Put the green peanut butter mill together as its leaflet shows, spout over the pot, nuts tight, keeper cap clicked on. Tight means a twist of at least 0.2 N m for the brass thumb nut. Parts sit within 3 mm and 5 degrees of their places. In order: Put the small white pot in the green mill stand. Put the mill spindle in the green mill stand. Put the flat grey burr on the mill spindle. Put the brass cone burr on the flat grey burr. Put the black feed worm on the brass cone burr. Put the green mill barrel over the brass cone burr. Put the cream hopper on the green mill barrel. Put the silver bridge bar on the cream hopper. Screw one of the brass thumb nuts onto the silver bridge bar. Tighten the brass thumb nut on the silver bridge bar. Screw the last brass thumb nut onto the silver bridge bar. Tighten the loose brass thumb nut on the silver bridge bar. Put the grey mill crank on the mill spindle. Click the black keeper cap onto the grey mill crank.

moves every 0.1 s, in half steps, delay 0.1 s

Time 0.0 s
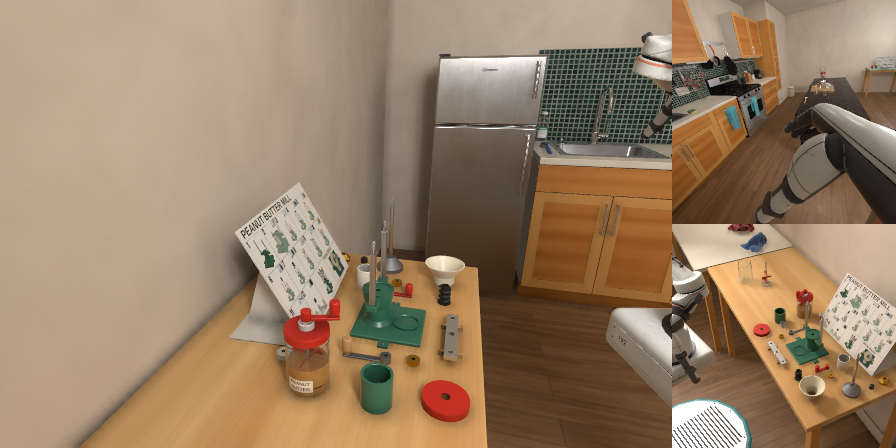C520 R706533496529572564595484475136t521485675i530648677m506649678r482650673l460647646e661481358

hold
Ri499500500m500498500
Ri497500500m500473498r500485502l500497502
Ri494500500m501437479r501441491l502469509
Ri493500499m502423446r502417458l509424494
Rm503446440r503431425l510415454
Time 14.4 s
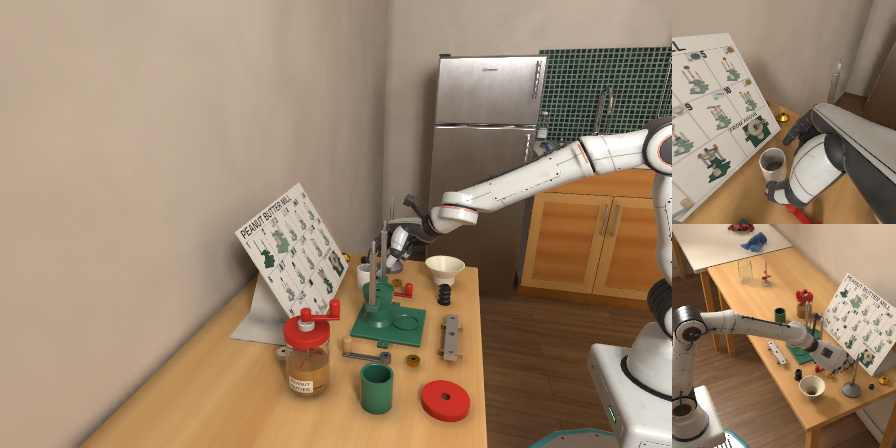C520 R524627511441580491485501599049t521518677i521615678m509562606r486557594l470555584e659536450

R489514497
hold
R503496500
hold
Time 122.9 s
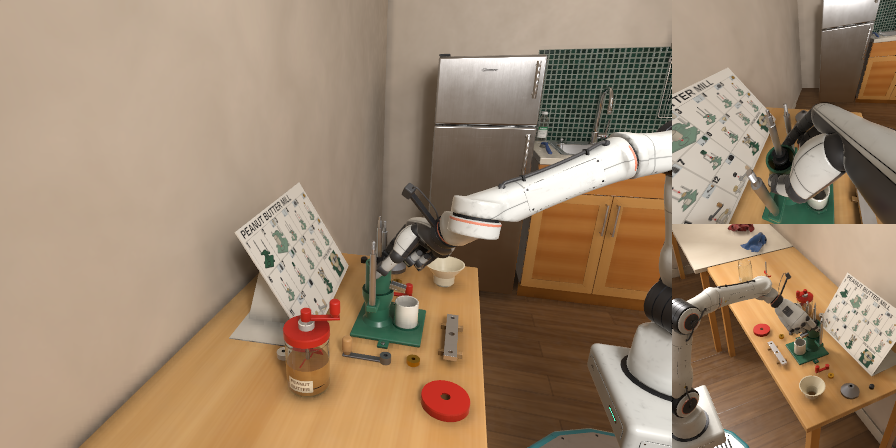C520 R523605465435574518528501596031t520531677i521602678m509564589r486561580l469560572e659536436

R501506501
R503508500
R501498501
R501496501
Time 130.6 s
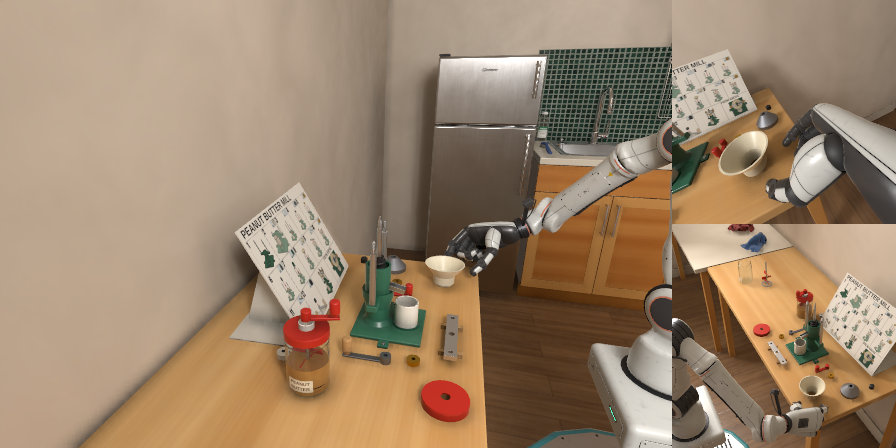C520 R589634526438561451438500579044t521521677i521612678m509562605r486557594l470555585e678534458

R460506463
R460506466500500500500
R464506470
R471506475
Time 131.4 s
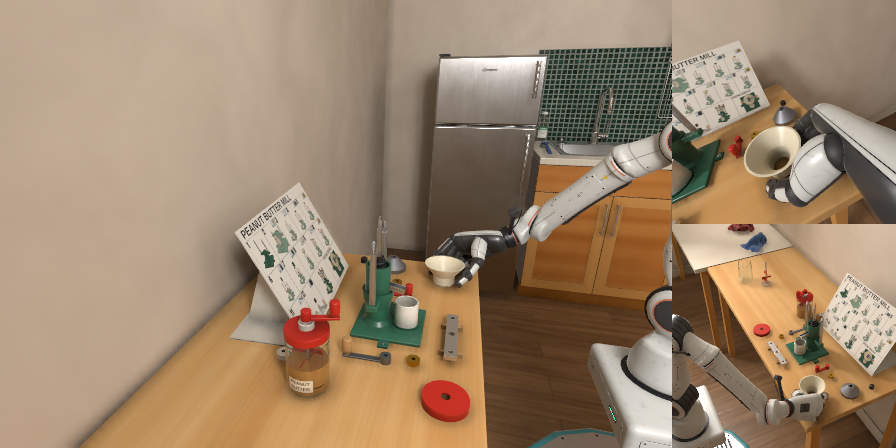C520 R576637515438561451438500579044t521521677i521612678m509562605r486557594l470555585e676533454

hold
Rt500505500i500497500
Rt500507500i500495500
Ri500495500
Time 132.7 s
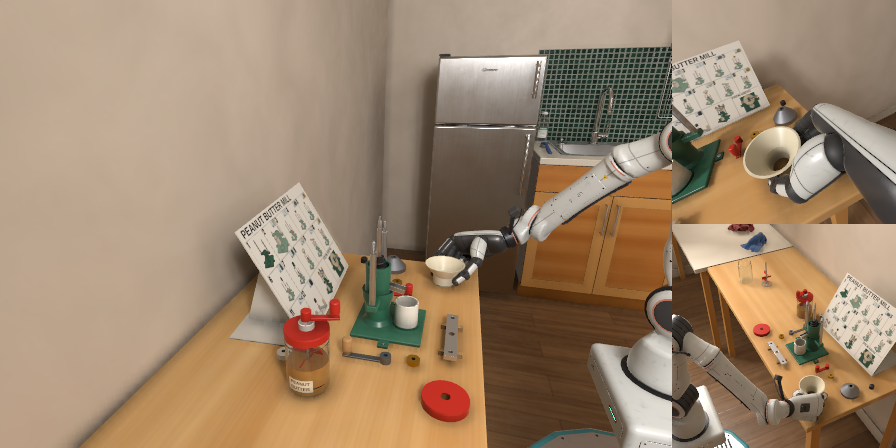C520 R576637515438562451438500578030t521531676i521603678m509561601r486557589l470556581e676533454

Rm500500496r500501496
Rm500500496r500501496l500501497
Rm500500496r499501496l500500497
R500496500m500500496r499501496l500501497
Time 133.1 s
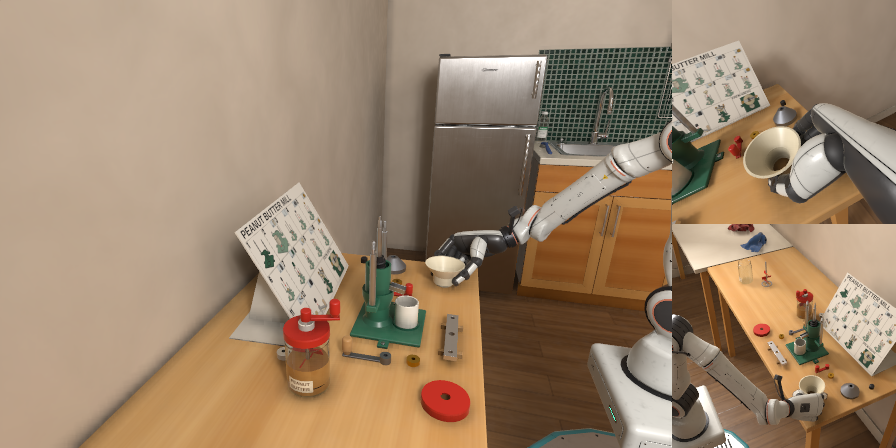C520 R576637515438562451438500578030t521531677i521603678m509561594r486558584l470558576e676533454

R500478500m500501497l500501497
R499456499
R495430494501506499500m500502498r500502498l500501498
R486412488503512497500
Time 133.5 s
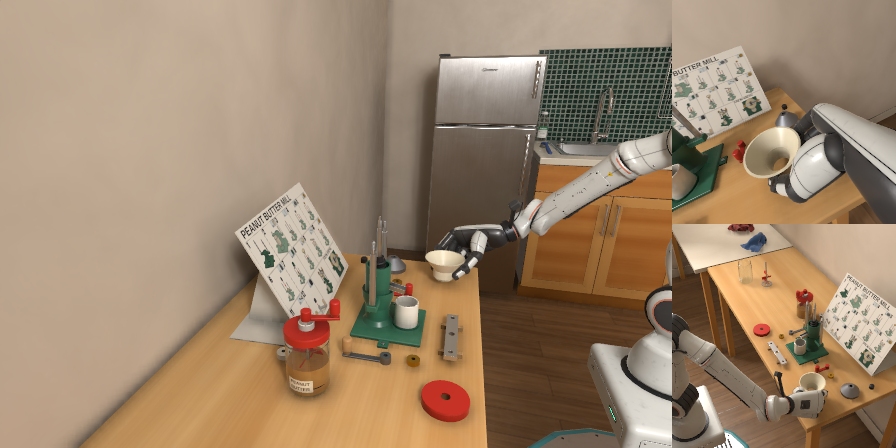C520 R576631515438562451439500579030t521531676i521604678m509562591r486559581l469559573e678533451

R478400482504514496500
R471398480503514494500
R464398479502512496500
R457402477501508499500
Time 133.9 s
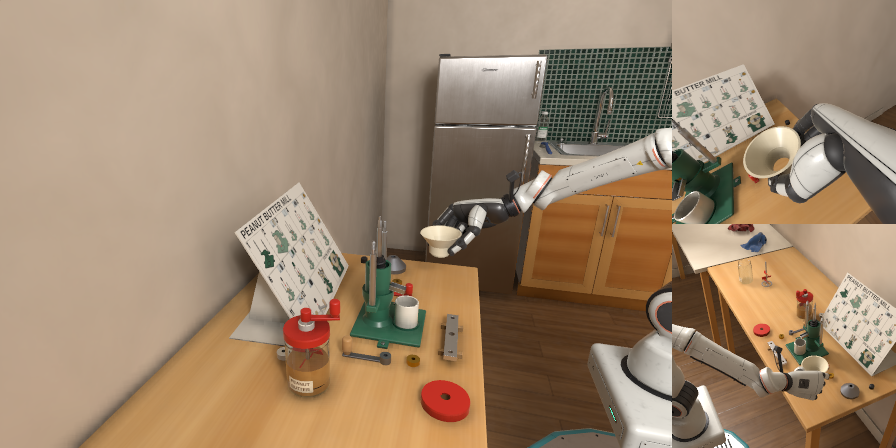C520 R570609512435564460447500585031t521531676i521604678m509564590r486560580l469559572e687532435

R450406472501506499500
R447408470501506499500
R446410468501506499500
R446412465501506499500
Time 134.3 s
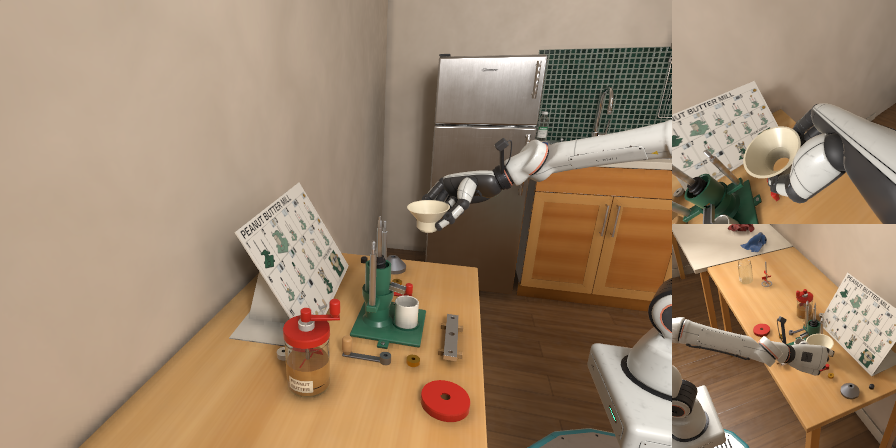C520 R559589506434566464452500588031t521531676i521604678m509564590r486560580l469559572e693533431

R446416462501508499500
R449420460500510500500
R455432457500514500500
R462444456500516500500
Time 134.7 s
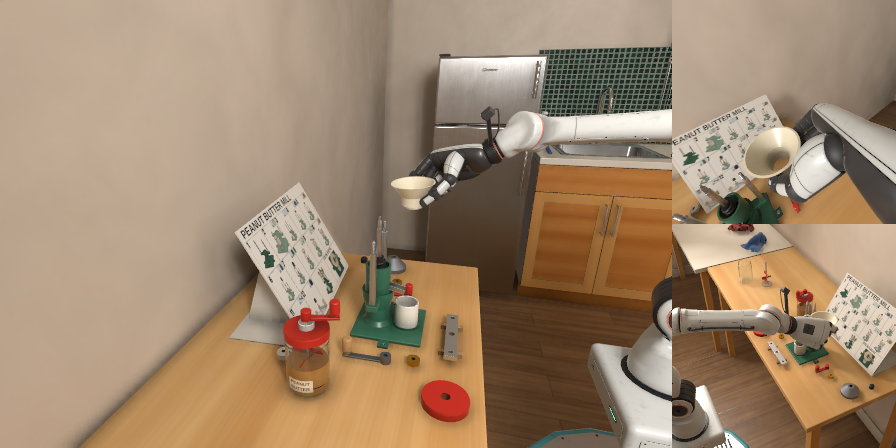C520 R548572498433567469458500591031t521531676i521604678m509564590r486560580l469559572e695533433

R466450458500518500500
R468458456500520500500
R468466453500522500500
R468472453500522500500
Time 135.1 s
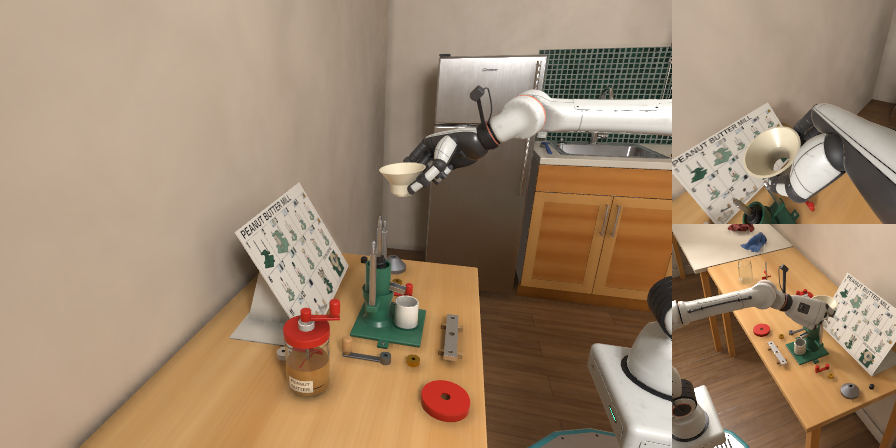C520 R540562489430568479472500596031t521531677i521604678m509564590r486560580l469559572e695533436

R465478448500526500500
R463484439500530503500
R462492435501534504500
R463500436501534504500
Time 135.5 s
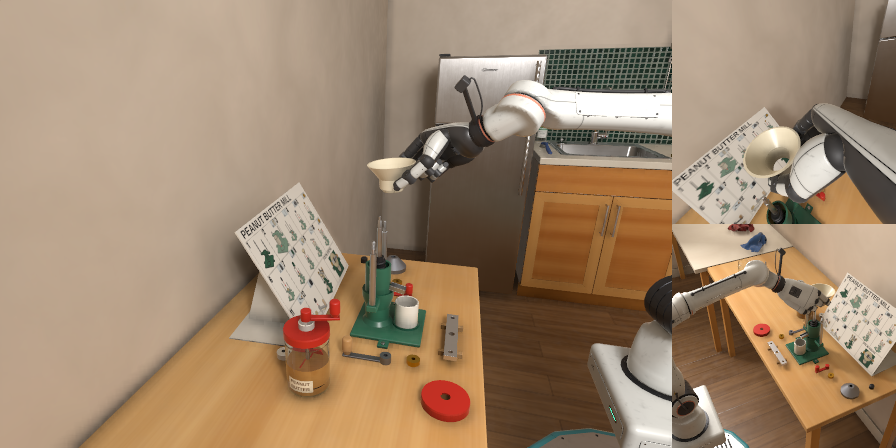C520 R532557477426567495493500600031t521531677i521604678m509564590r486560579l469559572e689532440

R467512441500534506500
R474522451498534507500
R480534464500530508500
R488544478501524507500
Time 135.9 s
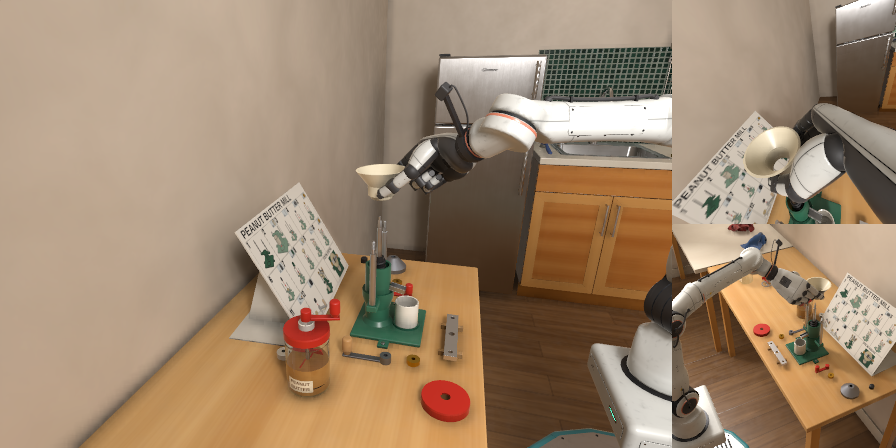C520 R525559466424563515520500598031t521531677i521604678m509564590r486560579l469559572e674532439

R496556493500514503500
R501562501500506500500
R503562503
R504560502
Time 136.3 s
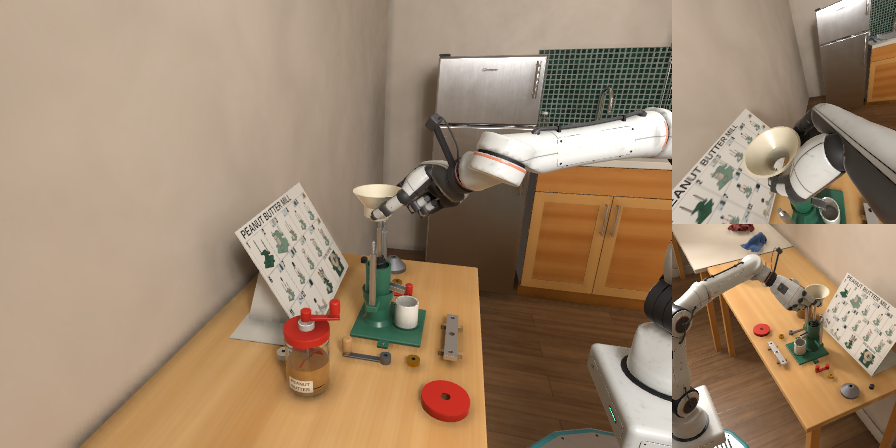C520 R524571464424561523529500596031t521531677i521604678m509564590r486560579l469559572e667534437

R504560502
R504560502
R503556500
R503546500
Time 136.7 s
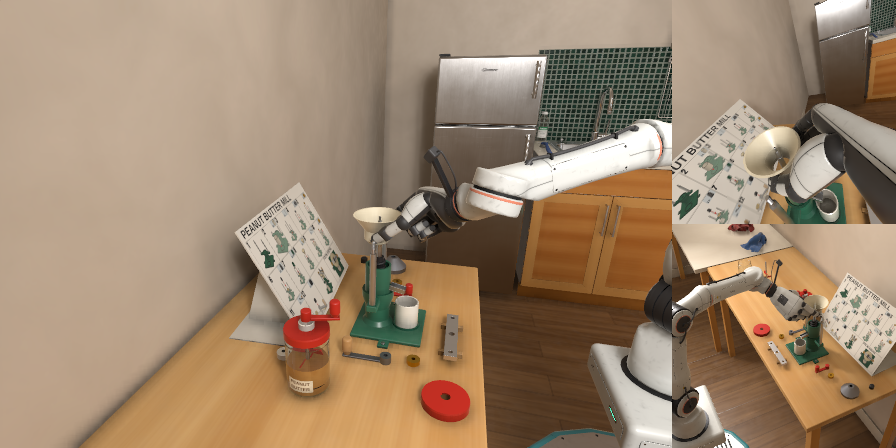C520 R524585464424561523529500596031t521531677i521604678m509564590r486560579l469559572e666534437

R504528502
R503510503
hold
hold
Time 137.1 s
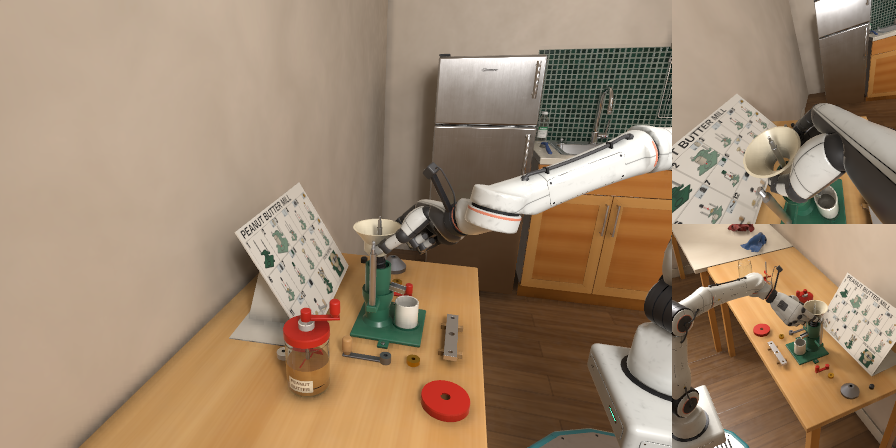C520 R524590464424561523529500596031t521531677i521604678m509564590r486560579l469559572e665534436

R503498500499500499500
hold
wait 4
R503498503
R504498504
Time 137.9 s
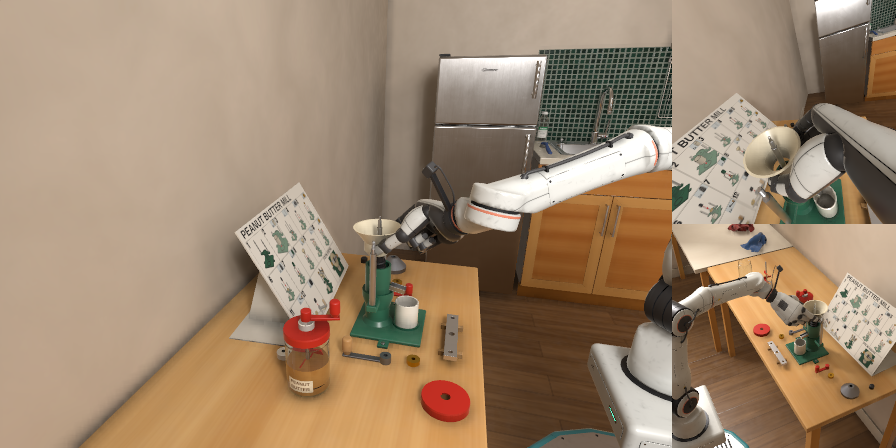C520 R524590464425562523529500596031t521531677i521604678m509564590r486560579l469559572e665534436

hold
hold
hold
R507508502500500503500
R510520502501500504500
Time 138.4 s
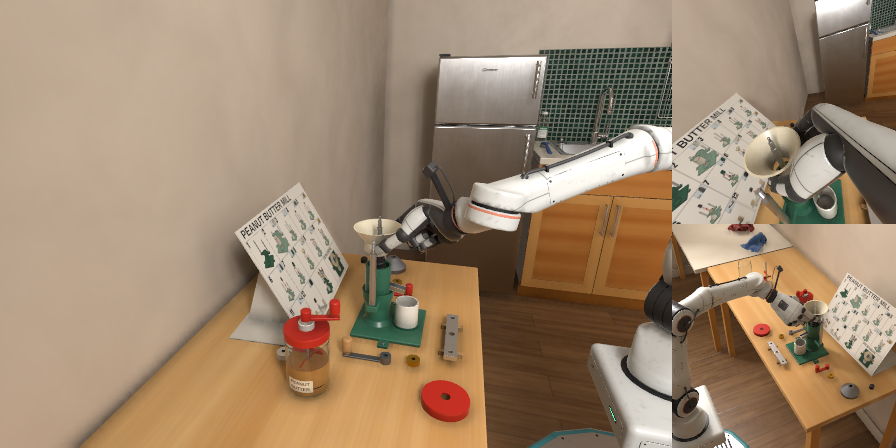C520 R524590465425562523529500596031t521531677i521604678m509564590r486560579l469559572e665534437

R507526502
R504524502
R501514501
R501504501
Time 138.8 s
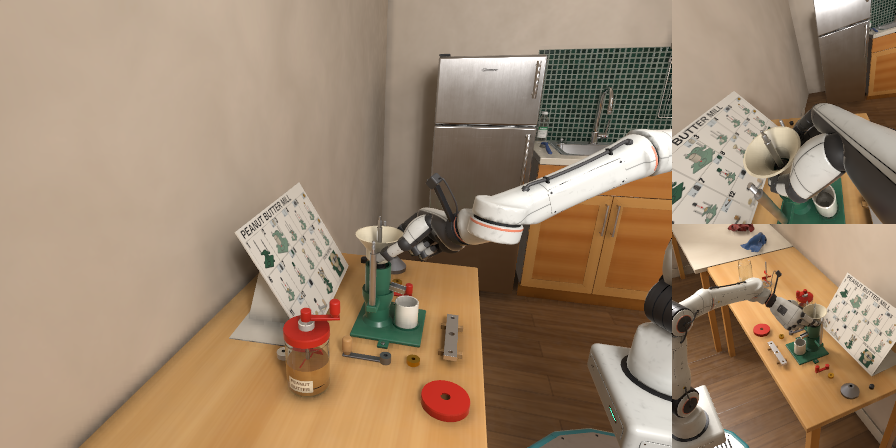C520 R525596465424560523529500596031t521531677i521604678m509564590r486560579l469559572e665534436

hold
hold
hold
R503502500
R503506500
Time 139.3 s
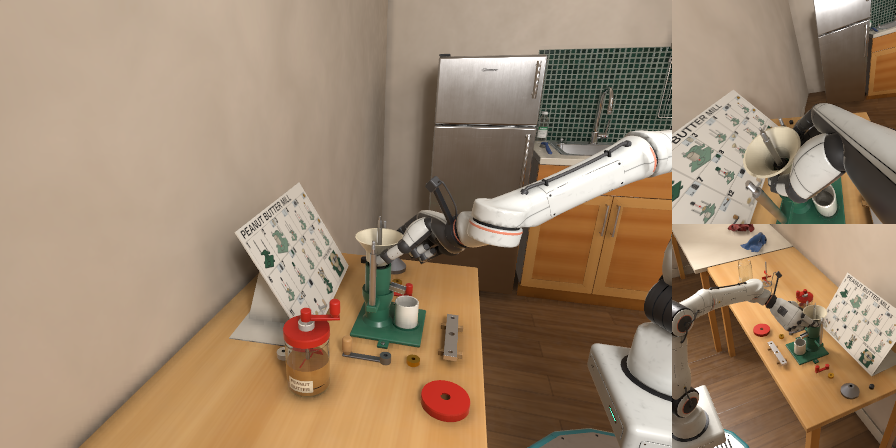C520 R525597465424560523529500596031t521531677i521604678m509564590r486560579l469559572e665534436

R501508501t501527493r499501500
R501508501
R504508502
R504510502
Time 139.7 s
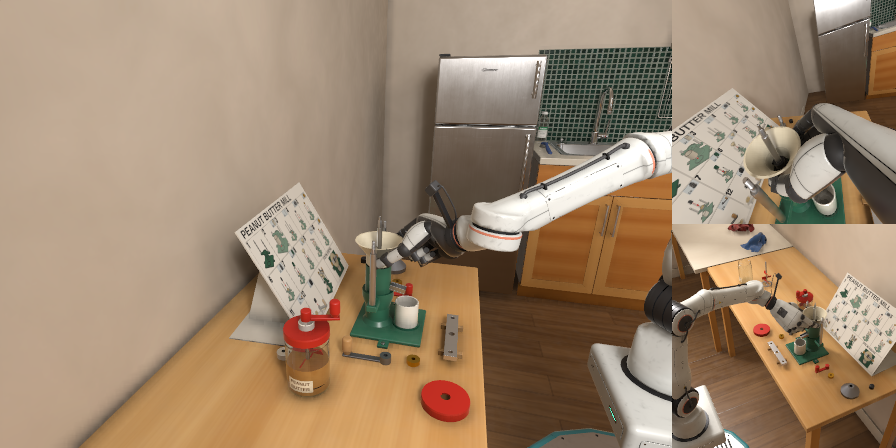C520 R525599465424560523529500596031t520531676i521604678m509564590r485561580l469559572e665534436

R501508501
R501508501
R501498501
hold
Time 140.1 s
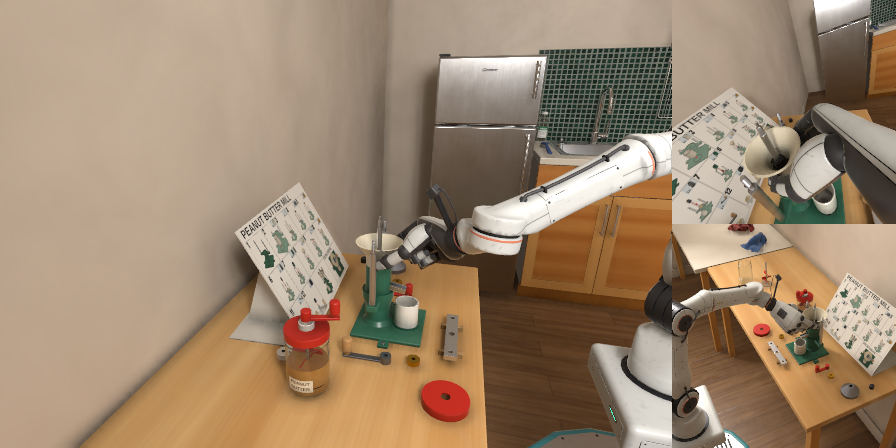C520 R525600465423560523529500596031t521531676i521604678m509564590r485561580l469559572e664534436

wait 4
Rt501518496i503482496
Rt500504499i501496499
Rt500499500i500501500
Rt500499500i499501500
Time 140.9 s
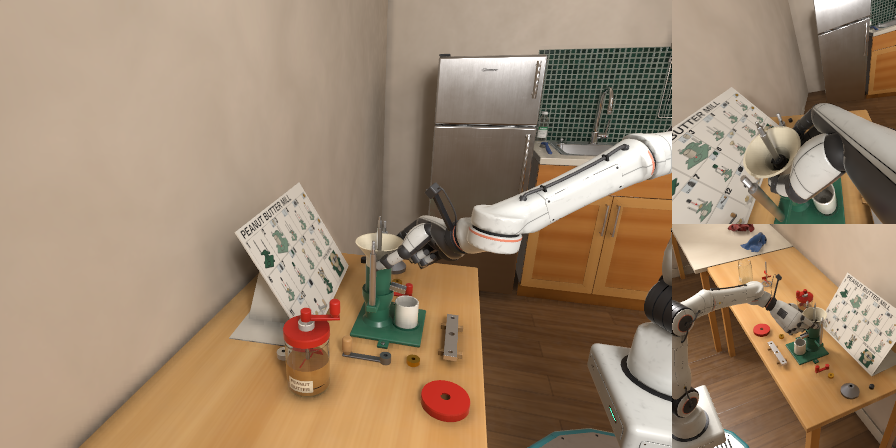C520 R525600465424560523529500596032t521530676i521604678m509564590r485561580l469559572e664534436

Rt500499500i500502500
Rt500498500i500502500
Rt500494500i500505500m500499504r500499502l500499502
Ri500503500m500499508r500498506l501496504
Rt501497500i501501500m500500508r500498505l501497507
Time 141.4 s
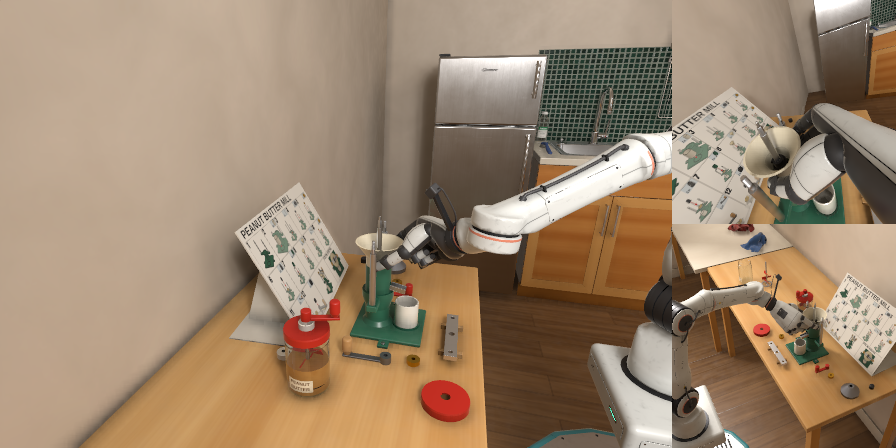C520 R525600465424560523529500596037t520527676i521608678m509563590r485560580l469559572e664534436

Rm500500509r500498509l501499504
R508498500i500499500m500499507l501500503
R521494497m500499506r500499507l500501504
R536492492r500500503l500501504
